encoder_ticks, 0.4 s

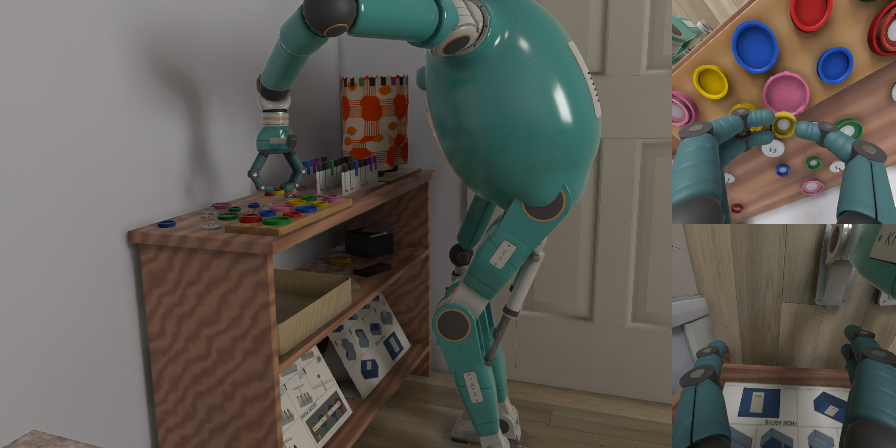R joints 12 6 -17 35 4 -24 -74, 107 -233 265, 0 1 -100, -3 100 1, 126, tips 0 -75 146, 12 74 147, -12 74 147. L joints 82 87 -80 115 -97 66 99, 427 340 772, 1 1 -100, 65 76 2, 20, tips 0 20 130, 12 -17 131, -12 -18 131. Torso joints 417. Base. Camera -175 1651 995, 33 -92 -20, -94 -33 -3
2183,2112,1850,2447,2095,1780,1207,126,0,-75,146,12,74,147,-12,74,147,2976,3041,1140,3361,944,2800,3171,20,0,20,130,12,-17,131,-12,-18,131,417,0,0,2048

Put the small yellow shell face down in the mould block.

2183,2112,1850,2447,2094,1780,1207,126,0,-75,146,12,74,147,-12,74,147,2939,3064,1140,3539,856,2805,3337,6,0,15,127,12,-14,129,-12,-13,129,417,0,0,2048
